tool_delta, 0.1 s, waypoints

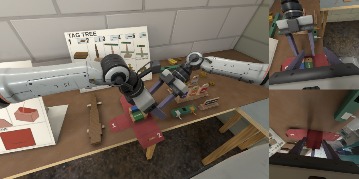R 70 406 332, -66 69 -30, 41 -1 -91, 74. L 87 364 285, 52 83 22, 40 0 -92, 86. Base. Camera 1245, 0 68 73, 100 0 0

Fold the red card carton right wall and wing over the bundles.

R501500501500501500498 L487496505500501500500 B500500500
